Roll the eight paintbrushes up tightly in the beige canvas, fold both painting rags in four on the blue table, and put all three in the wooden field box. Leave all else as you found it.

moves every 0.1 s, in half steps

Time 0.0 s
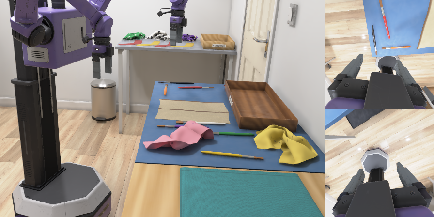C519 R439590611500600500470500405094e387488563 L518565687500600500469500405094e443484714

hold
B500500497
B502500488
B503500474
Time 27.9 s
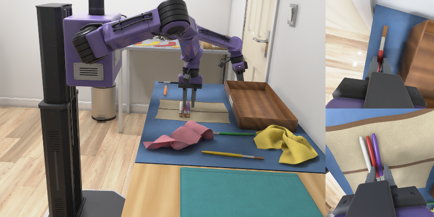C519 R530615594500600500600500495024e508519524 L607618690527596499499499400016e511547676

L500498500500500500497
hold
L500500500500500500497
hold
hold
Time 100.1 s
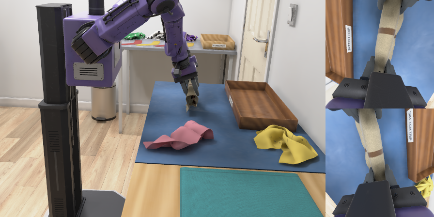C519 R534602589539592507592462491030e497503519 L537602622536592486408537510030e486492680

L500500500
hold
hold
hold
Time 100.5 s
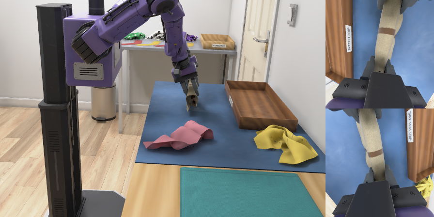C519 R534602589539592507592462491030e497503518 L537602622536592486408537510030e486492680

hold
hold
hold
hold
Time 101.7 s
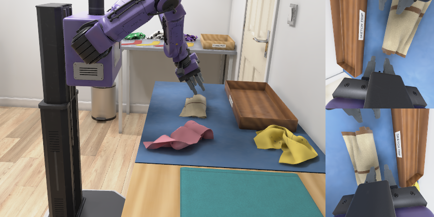C519 R543601605556583505583445493026e500503535 L546601638554583485417555507026e482494690

R549498577498496473500e510520584 L547500578498496473500
R550498576499498474500e507524581 L546500577499498474500
R550500576499498474500e506530580 L547500576497498476500
R551500577499498474500e505534575 L549500577499498477500
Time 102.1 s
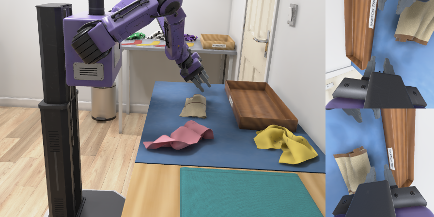C519 R552601618567574505574433495026e501507549 L554601651566574484426567505026e478503705

R550502576499496477500 L549502577499496477500
R549502577499496477500e509550562 L546502577499496477500
R546504577500496479500e518568548 L541506578499496480500
R541506578500498482500e524586537 L539506578500498482500e458572561
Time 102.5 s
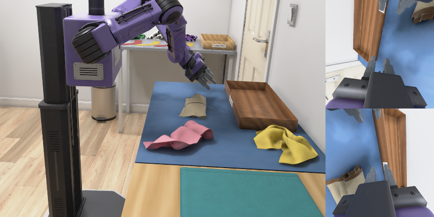C519 R560602631576565506565424497026e503515560 L562602664575565485435576503026e473514717

R536510575500498484500e522590534 L533512575500498484500e456578557
R531516566499498487500e515586535 L527516567499498487500e457580551
R522516553501498489500e508568527 L520514554499498490500e466564537
R513512534501498492500e506550516 L512510538499500493500
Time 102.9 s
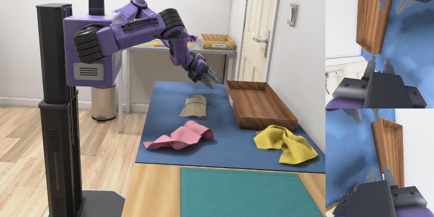C519 R564604641580560506560420497026e506529566 L566604674579560486440580503026e466526725

R506506516 L506506519
R504502505500500497500 L501502507500500497500
hold
hold
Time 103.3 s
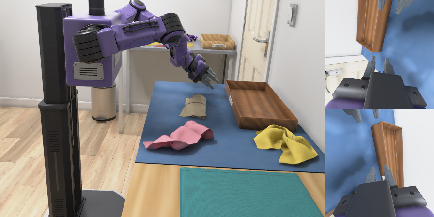C519 R565604643581558507559419497026e506533567 L566605676580558486441581503026e464529727

hold
R497498497500500503503e505504490 L500496497500500503500
R496494493501500507505e510506484 L499492493500500506505
R494486484502500511500 L497486484502500511500
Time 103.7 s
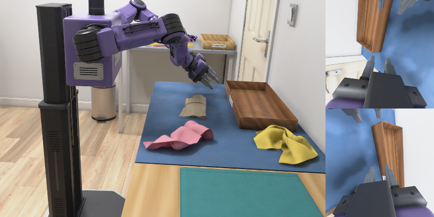C519 R565604643580560507560420497031e507533566 L566604676579560485440580502031e465528726

R492480473503500519505 L490482474502502517504
R484474458503500524500 L486476462503502524500
R478472445503502531504 L481472450502502530505
R472474431505502533500e513466414 L477472440502502533500
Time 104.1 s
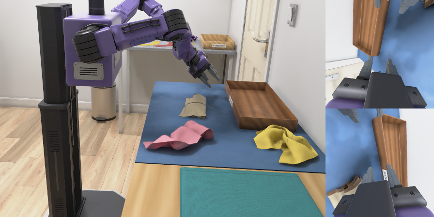C519 R562600636570571507571430496040e509528557 L564600669570570485429571504040e470514718

R471476424505502533505e512472407 L474474430502502533504
R470480423503500531500e508478408 L472480431502502533500
R472484429502500527500e503480418 L476484433502500527500e527408360
R472490429502500527503e500486421 L478486435501500526504e514466437
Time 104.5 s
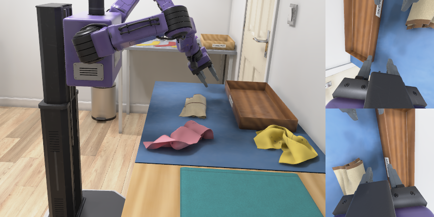C519 R557597623557582509582443494048e510524542 L560597658556582486418557505048e477492693

R471490424502502527500e496488416 L474490427501500528500e511506498
R469494421502502530504e492492412 L469494421501502531504e518520511
R466496415502502530500e488496410 L463498415500504534500e527520500
R467498410503502531505e485500410 L465498411500504534505e532520491
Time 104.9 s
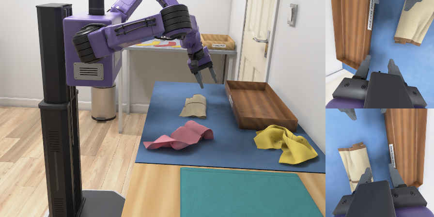C519 R553595612545589510589455493052e510522528 L556596647543589486411544506052e479493692

R468500408503502531500e481504411 L466500413500504534500e538520480
R468506411503502531504e479510415 L470504417500502534504e543522473
R470510417503500534500e479516421 L474510424500502534500
R471516421503500534505e479520431 L476514430499502533505
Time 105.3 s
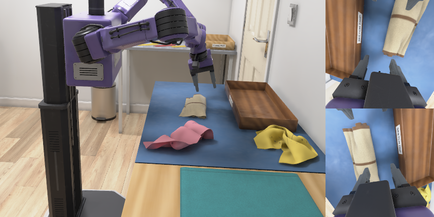C519 R547596595526596512596475491066e506524513 L550596631522596486403523508066e486497688

R477520428502500536500e483522444 L480518438501502531500
R480522438503502534503e486524457 L484520448501502531503
R486522454503502531500e492524470 L489522460501502528500
R489520469503502524500 L492520473500502524500
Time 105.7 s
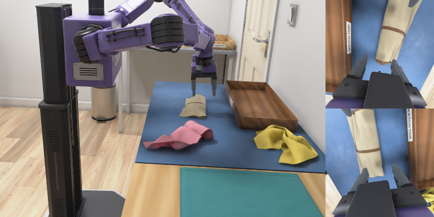C519 R544600585508599514599493490069e504527504 L548600622505599486401506509069e494502682

R496516483500500518500 L496516483500502516500
R496512490499500511500 L498510491501502510500
R499506496
hold
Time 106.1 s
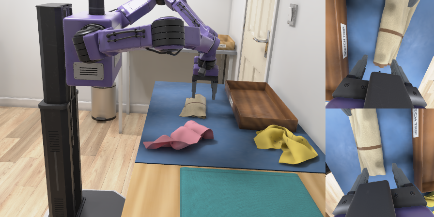C519 R544601583501599514600500490069e504529503 L547601621499599486401500510069e497505680

hold
R496504501500500500507 L496504501500500500506
R493508501500502500513 L493508501500500500513
R488516505 L487516498
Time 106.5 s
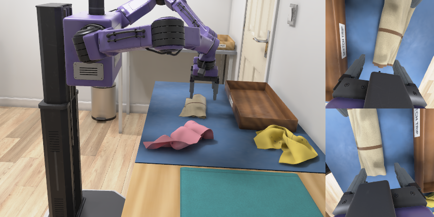C519 R543602583501599514599500490082e504529503 L547602621498599486401500510082e497505680

R487522506497502500500 L486522493502500499500
R487530509 L486530493
R488532508 L488532492502502499500
R489534509 L489534494
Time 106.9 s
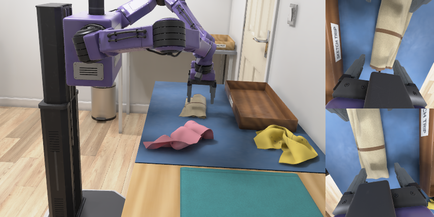C519 R541607585502599512599500489082e505530505 L544607619499599487401500511082e498505678

R491534508e508518509 L492534494
R492536507e508520509 L493536495
R494536505e508522509 L495536494
R498536504e508522509 L496536495
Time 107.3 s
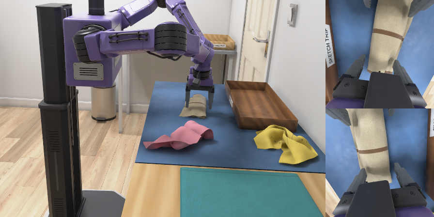C519 R540613586501599512599500489082e506533506 L543613618499599487401500511082e500508677

R497534503 L497534497
R498528501 L499528498
R498520501 L499520498
hold
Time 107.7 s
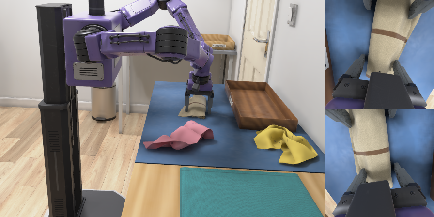C519 R540618586501599512599500489082e507536507 L543618618499599487401500511082e502510675

hold
hold
hold
hold
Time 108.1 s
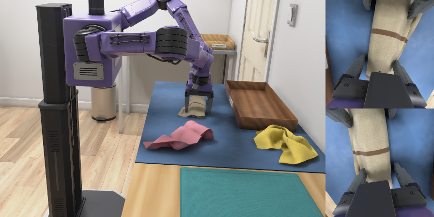C519 R539618586501599512599500489082e507536507 L543618618499599487401500511082e502510675

R500500500500500500497 L500500500501500502497
hold
R500500500500500500497 L500500500500500500497
hold
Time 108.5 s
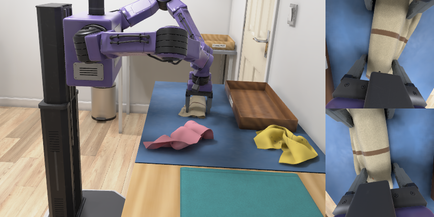C519 R540618586501599513599500489076e507536507 L543618618498599488401500511077e502510675

R500500500500500500497 L500500500500500500497
hold
R500500500500500500497 L500500500500500500497
hold
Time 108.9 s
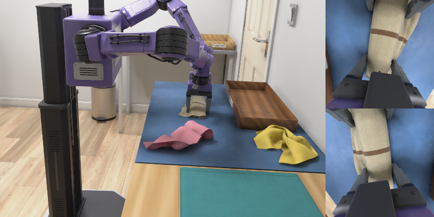C519 R540618586501599513599500489070e507536507 L543618618498599488401500511071e502510675

R500500500500500500497 L500500500502500499497
hold
R500500500500500500497 L500500500500500500497
hold
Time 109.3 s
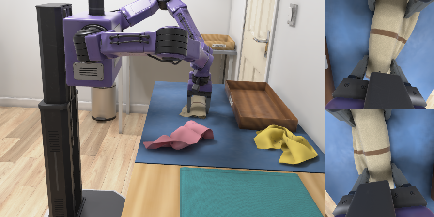C519 R539618586501599513599500489064e507536507 L543618618499599488401500511065e502510674

R500500500500500500497 L500500500500500500497
hold
R500500500500500500497 L500500500500500500497
hold
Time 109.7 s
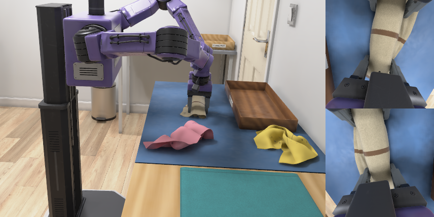C519 R539618586501599513599500489058e507536507 L543618618499599488401500511059e502510674

L500500500500500500497
hold
hold
hold
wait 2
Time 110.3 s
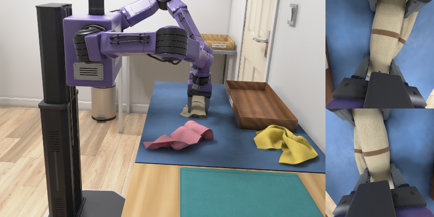C519 R540618586501599513599500489058e507536507 L543618618499599488401500511056e502510674

L500500500500500500503
hold
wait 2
L500500500500500500503
L500500500500500500497
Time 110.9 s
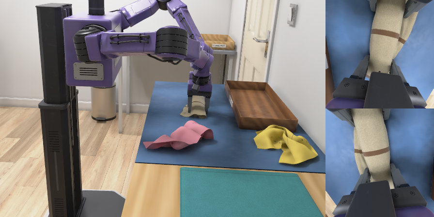C519 R540618586501599513599500489058e507536507 L543618618499599488401500511059e502510674

hold
hold
hold
hold
hold
